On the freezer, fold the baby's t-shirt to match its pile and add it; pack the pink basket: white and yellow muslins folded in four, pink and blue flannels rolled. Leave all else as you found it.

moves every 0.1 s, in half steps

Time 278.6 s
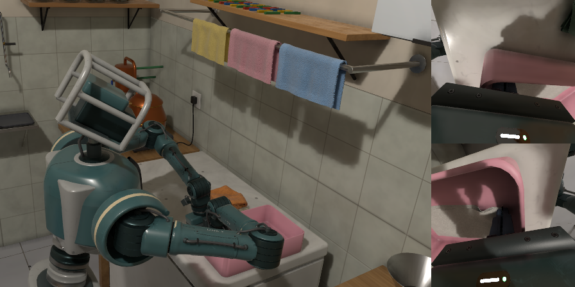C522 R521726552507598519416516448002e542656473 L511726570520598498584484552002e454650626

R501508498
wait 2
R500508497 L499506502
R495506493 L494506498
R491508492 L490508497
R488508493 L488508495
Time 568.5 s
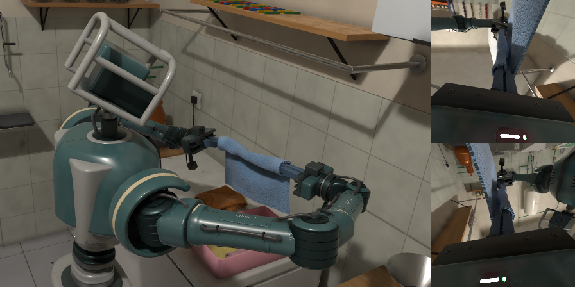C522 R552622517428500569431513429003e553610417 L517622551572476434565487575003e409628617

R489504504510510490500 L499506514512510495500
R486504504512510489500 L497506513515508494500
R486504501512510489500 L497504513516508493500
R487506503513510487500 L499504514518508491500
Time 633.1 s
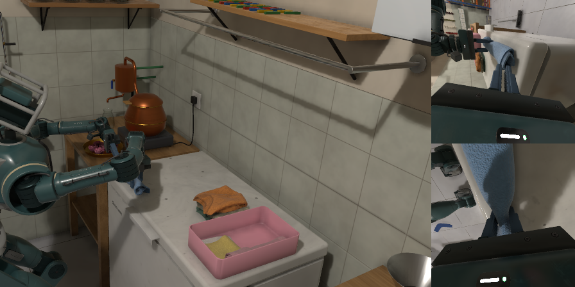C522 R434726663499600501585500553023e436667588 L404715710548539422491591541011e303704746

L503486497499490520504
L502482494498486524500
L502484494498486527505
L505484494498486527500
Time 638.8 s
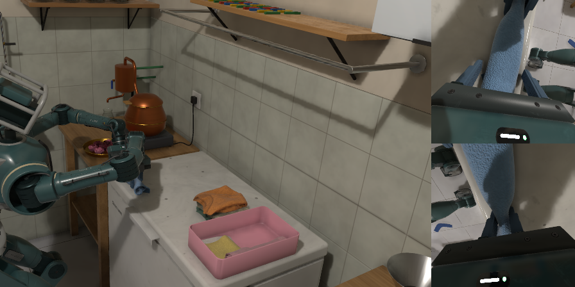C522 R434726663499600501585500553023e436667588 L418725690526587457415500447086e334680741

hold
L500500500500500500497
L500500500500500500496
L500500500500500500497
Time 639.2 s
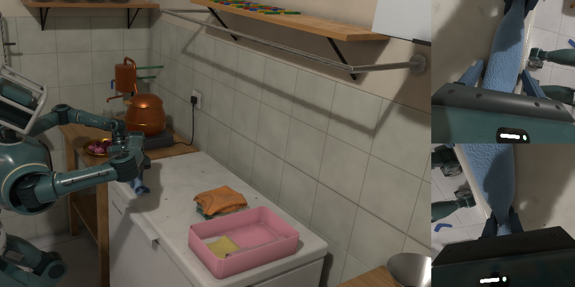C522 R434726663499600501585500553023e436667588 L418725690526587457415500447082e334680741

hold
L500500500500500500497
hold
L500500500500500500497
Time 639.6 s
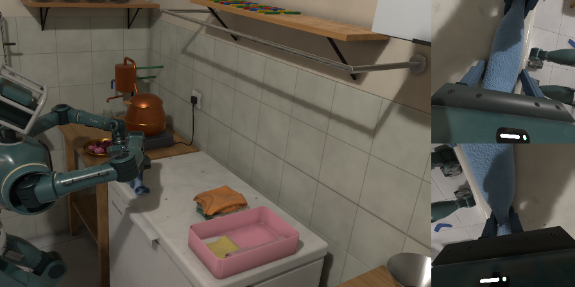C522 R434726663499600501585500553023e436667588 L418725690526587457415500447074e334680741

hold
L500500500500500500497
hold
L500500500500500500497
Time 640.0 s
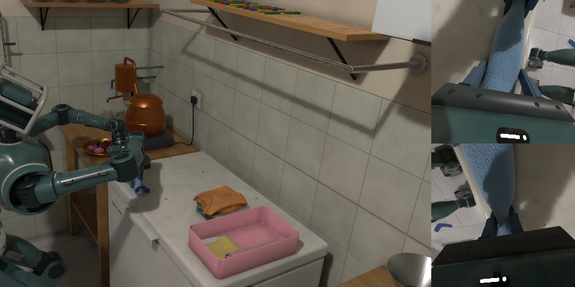C522 R434726663499600501585500553023e436667588 L418725690526587457415500447068e334680741

hold
L500500500500500500497
hold
L500500500500500500497
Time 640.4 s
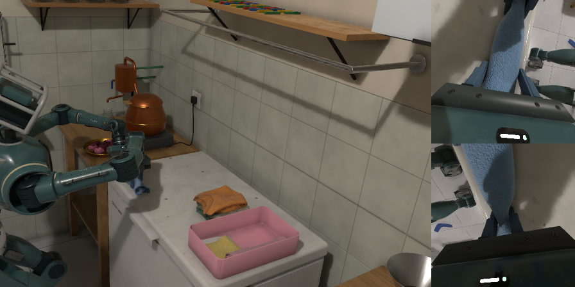C522 R434726663499600501585500553023e436667588 L418725690526587457415500447062e334680741

hold
L500500500500500500497
hold
L500500500500500500497
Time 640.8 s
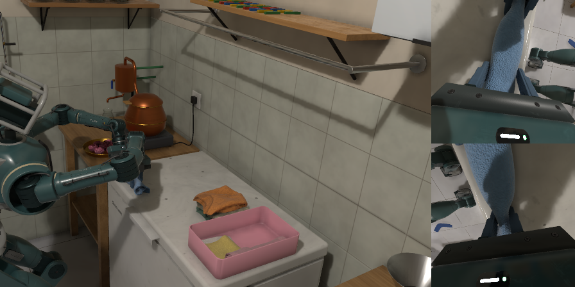C522 R434726663499600501585500553023e436667588 L418725690526587457415500447056e334680741

hold
L500500500500500500497
hold
L500500500500500500497
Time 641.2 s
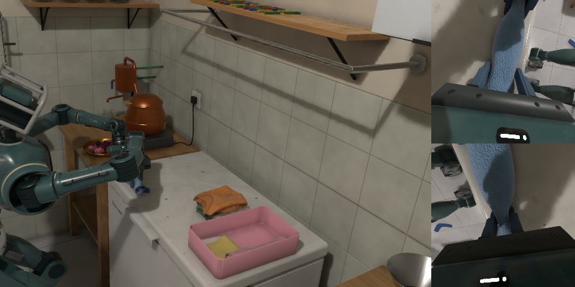C522 R434726663499600501585500553023e436667588 L418725690526587457415500447050e334680741

hold
L500500500500500500497
hold
L500500500500500500497
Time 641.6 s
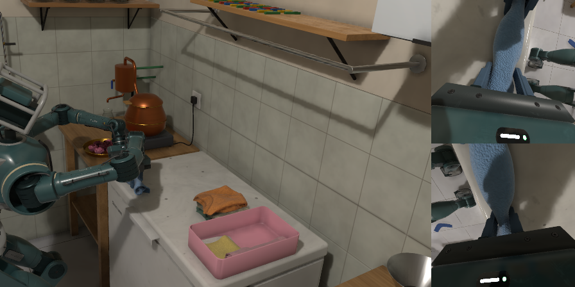C522 R434726663499600501585500553023e436667588 L418725690526587457415500447044e334680741

hold
L500500500500500500497
hold
L500500500500500500497
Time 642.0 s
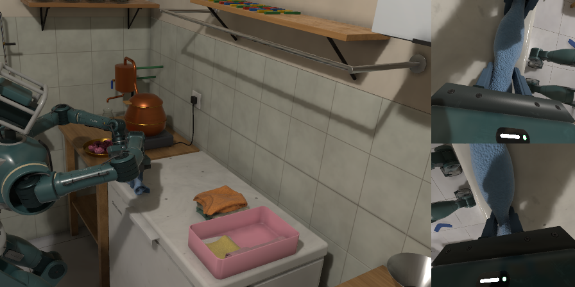C522 R434726663499600501585500553023e436667588 L418725690526587457415500447039e334680741

hold
hold
L500500500500500500497
hold
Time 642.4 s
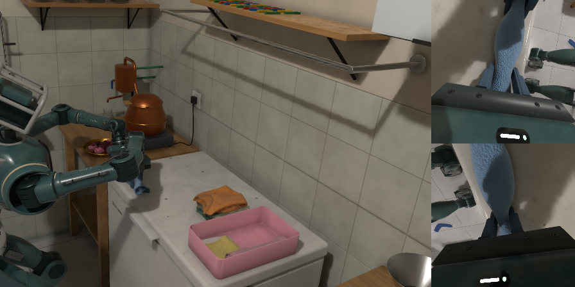C522 R434726663499600501585500553023e436667588 L418725690526587457415500447036e334680741

L500500500500500500497
hold
L500502500500500500497
hold
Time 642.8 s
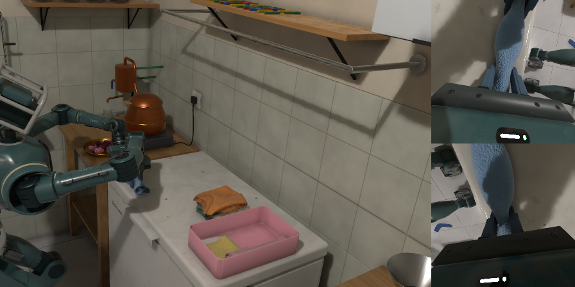C522 R434726663499600501585500553023e436667588 L418725690526587457415500447031e334680741

L500500500500500500497
L500500500
L500500500500500500497
hold
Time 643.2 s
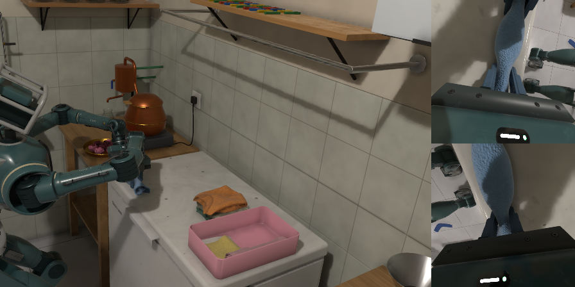C522 R434726663499600501585500553023e436667588 L418725690526587457415500447026e334680741

L500500500500500500497
hold
hold
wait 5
R500488500500502500500 L500488500
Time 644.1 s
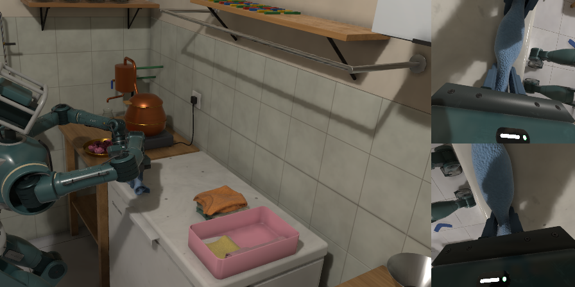C522 R434726663499600501585500553023e436667588 L418725690526587457415500447025e334680741

R500476500 L500476500
R500470500 L500470500500500500497
R500470500 L500472500501500498496
R500470500 L502470501
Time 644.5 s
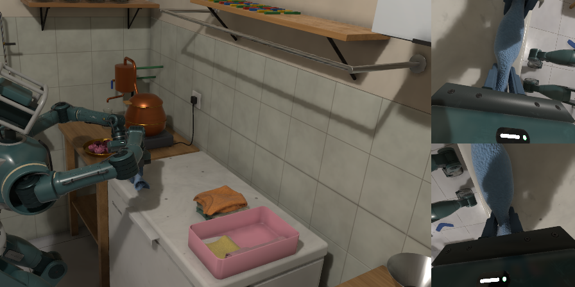C522 R434720663499600502585500553023e436664588 L418719690527587458415501447023e334678741

R500472500 L502472501
R502472501 L501472498
R502472501e493482502 L500470500499498502500
R503470500500498500500 L500470500499496502500
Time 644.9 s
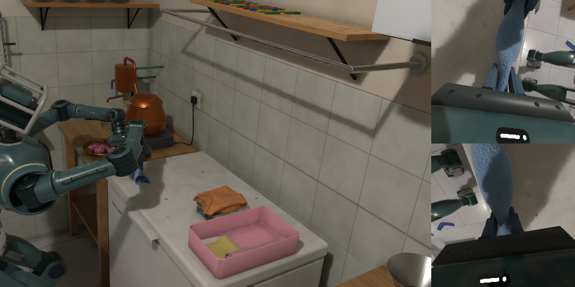C522 R434713664499600502585500553023e434661588 L418712690527587458416500447023e334675741

R506468499500492500500 L500470497500494500500
R509466502500488500500 L498466493500488500500
R512466502500486500500 L498466490499484502500
R512468502500482500500 L498468490499482502500
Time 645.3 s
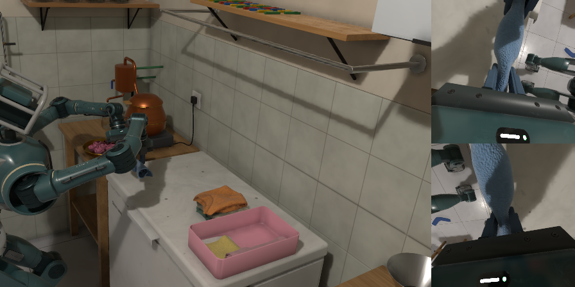C522 R436706664499600502580500561023e433659589 L417705688530586460421499439023e333672740

R514468501500480500500 L499468489497480503500
R516470503500478500500 L497470487497478503500
R516472503500476500500 L497472485497478503500
R516476503500476500500 L499476486499478502500e495470493
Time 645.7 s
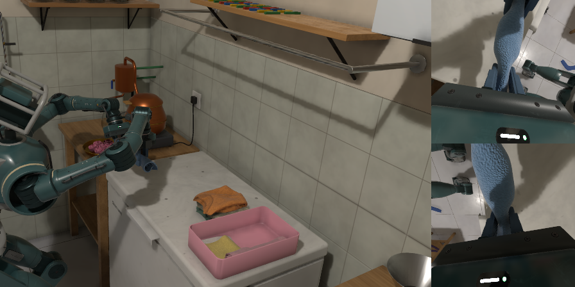C522 R439700664499600502568500574023e432657590 L417699685535586464432496427022e333667739

R516480503498478499500 L500480487499478502500
R516484503498480499500 L501484486497478503500
R516490503500480500500 L503490484497478503500
R517492504500478500500 L504492485496480502500
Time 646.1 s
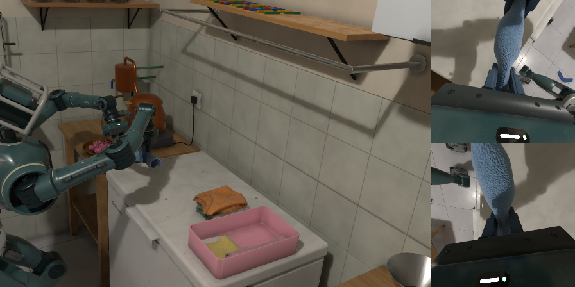C522 R443697665499600501555500583023e432657592 L417696682539587469445494416022e333662738

R517492504500478500500 L506492484496480502500
R520494504500478500500 L508492484496478502500
R523494503500478500500 L510492482496478502500
R523494503500478500500 L511494480496476502500
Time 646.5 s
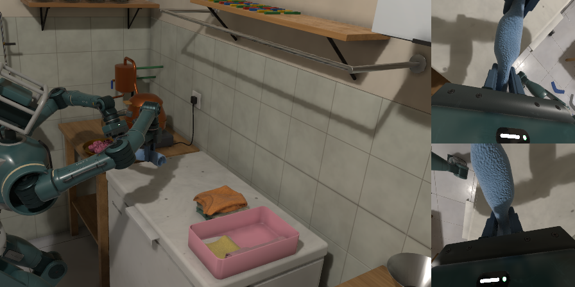C522 R447695666499600501542500591023e431657594 L419694679542586472458491410022e334659736

R522494505500478500500 L512494482495476503500
R523496503500478500497 L514494480495478503500
R523496503500476500500 L517496480494478501500
R520496504500476500497 L515496479494476501500
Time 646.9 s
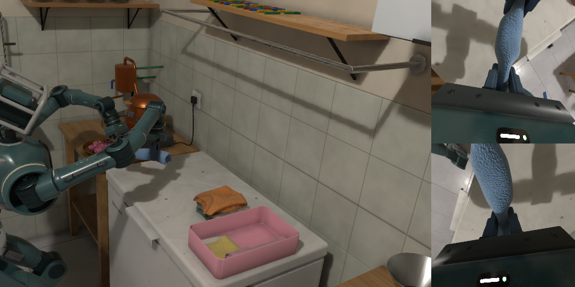C522 R452694667498600500523500597019e431658597 L423693674546586477477486404022e337655732

R520496504500478500500 L515496479494476501500
R522498502500478500500 L517498480494478501500
R522500502500476500500 L518498478493478502500
R519500502500476500500 L516498477494476501500
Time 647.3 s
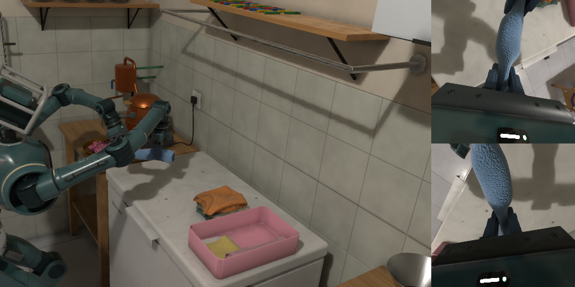C522 R457694667498600500506500600019e430659600 L426692669549585481494482402022e341652728

R516500503500478500500 L515498479494478501500
R516500503501478498500 L515500479493478499497
R517500501501478498500 L518500478493478499496
R516500500500478500500 L518500476493480499508
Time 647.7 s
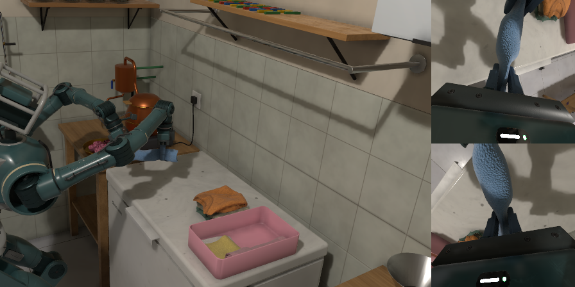C522 R460694667499600500491500600019e429659603 L430692665552584485509477403019e345649723

R514502501500478500500 L516500477493478499497
R514502501500478500500 L518500478493478499500e514480470
R514500499500478500500 L518498476493478499500e515480469
R514500499498478499500 L518498476494478498500
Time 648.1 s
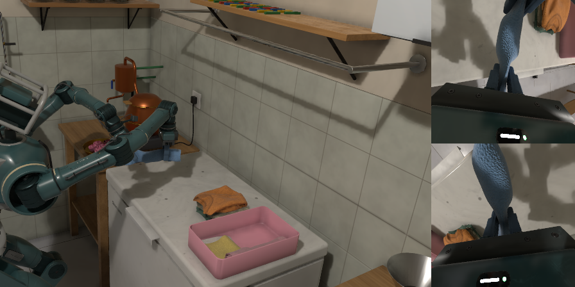C522 R464694667498600500473500596019e428660605 L434692659555583490527471408017e349645717

R513502500498478499500 L519500477493478496500
R513504500500478500500 L519500477493478496500
R513502497500478500500 L519500477491478498500
R513502497500478500500 L520502475493478496500
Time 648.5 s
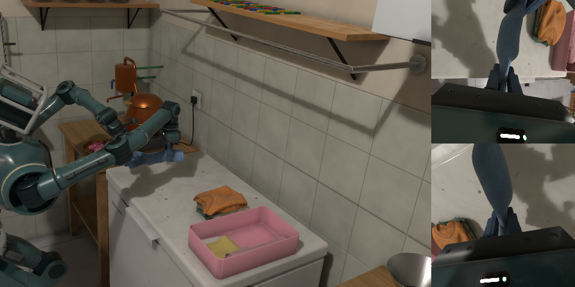C522 R466694667499600499459500591019e427660608 L438692655558581494539466414017e353643710

R510502498500480500500 L521502478493480496500
R507502498500488500500 L513500487
R503500500 L504498495498496499500
hold
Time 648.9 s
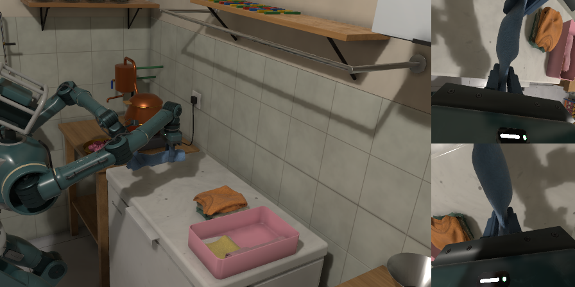C522 R468695667499600499451500587019e427661609 L441692652560580497546463420017e355642706

hold
hold
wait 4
B501498500
B501495500
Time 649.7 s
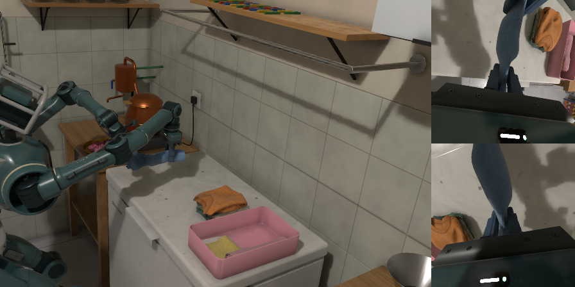C522 R468695667499600499451500587019e427661608 L441692652560580497546462420017e355642706

B502491500
B503489500
B504487500
B504484500
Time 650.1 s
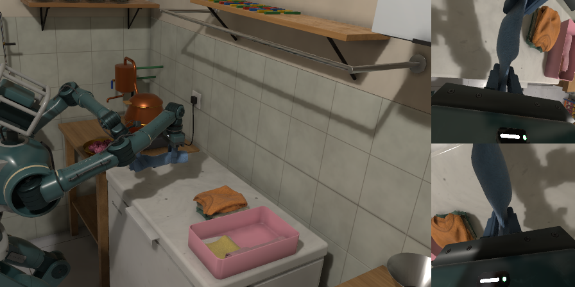C522 R471695663499600499451500587019e431661605 L444692648560580497546462420017e359642703

B504481500
B505479500
B506476500
B507474500
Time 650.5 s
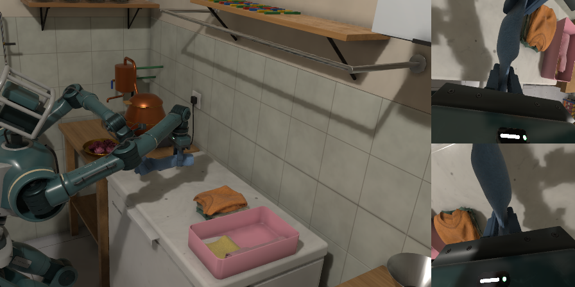C522 R477695658499600499451500587019e437661598 L450692643560580497546463420017e365642696

B507473500
B508471500
B508468500
B508466500
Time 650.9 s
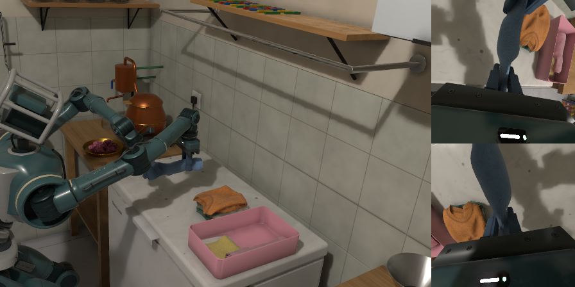C522 R488695648499600499451500587019e447661589 L461692633560580497546462420017e375642687

B509465500
B509465500
B510463501
B510462501
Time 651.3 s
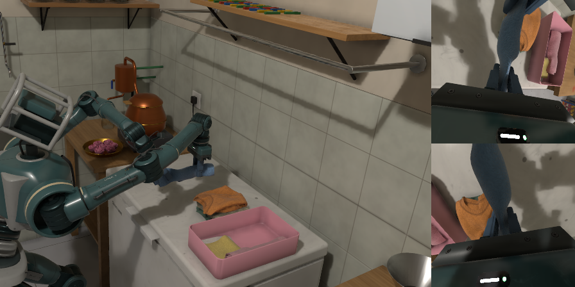C522 R499695637499600499451500587019e459661578 L472692621560580497546463420017e387642676

B510461500
B510462500
B510462500
B510461500
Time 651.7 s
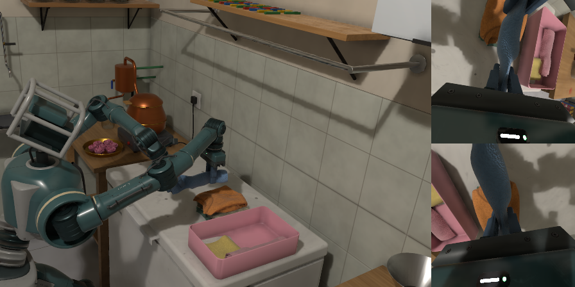C522 R512695625499600499451500587019e471661566 L485692609560580497546463420017e399642664

B510460500
B510461500
B509462500
B509462500
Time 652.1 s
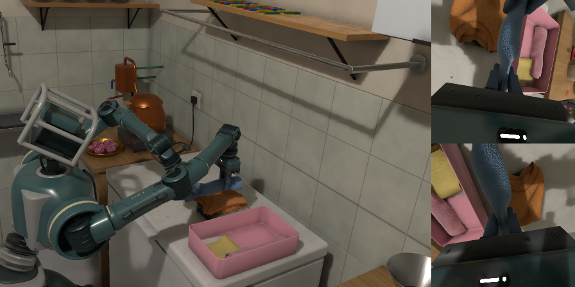C522 R525695612499600499451500587019e484661554 L498692597560580497546463420017e412642651

B509463500
B509465500
L499500502 B509466500
B509467500
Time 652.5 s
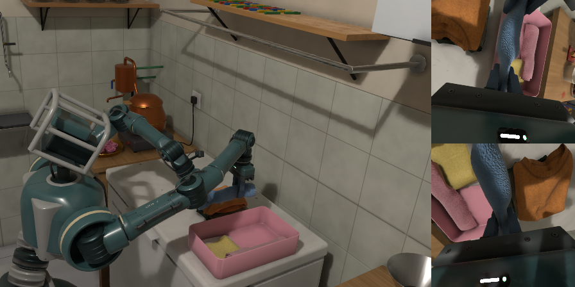C522 R537695601499600499451500587019e496661543 L510692586560580497546463420017e424642640

B508468500
B507471500
B507473500
B507475500
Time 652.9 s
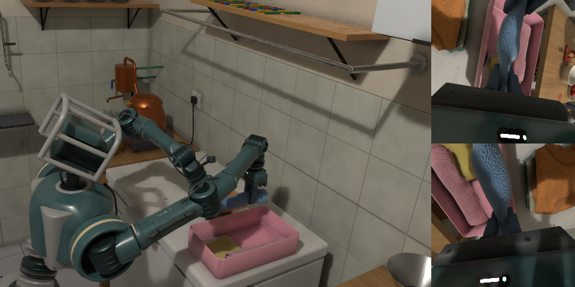C522 R546695591499600499451500587019e506661533 L520692576560580497546463420017e434642631

B506477500
B505479500
B505482501
B504484501
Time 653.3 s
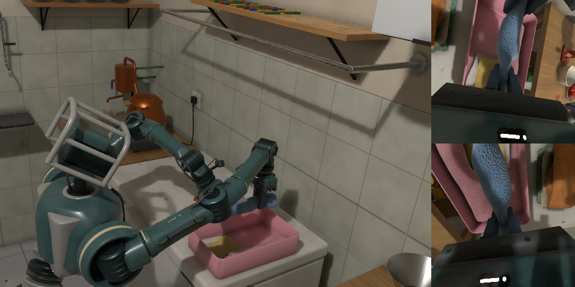C522 R553695585499600499451500587019e513661527 L527692570560580497546463420017e441642624

B503487500
B503490499
B502493500
B501495500
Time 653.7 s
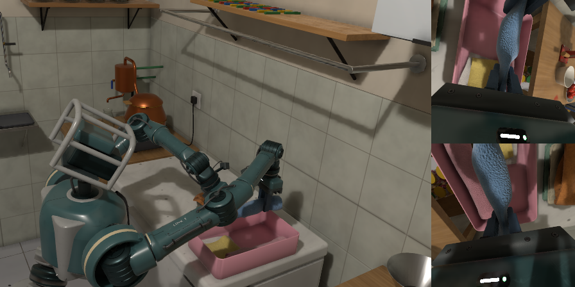C522 R557695582499600499451500587019e517661523 L530692566560580497546463420017e444642621

hold
hold
hold
hold
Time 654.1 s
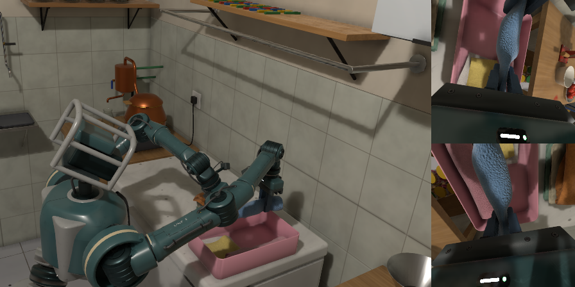C522 R557695581499600499451500587019e517661523 L531692566560580497546463420017e445642620

hold
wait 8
R500502500 L500502500
R501506498 L500506497
R501510498500498500500 L500508497
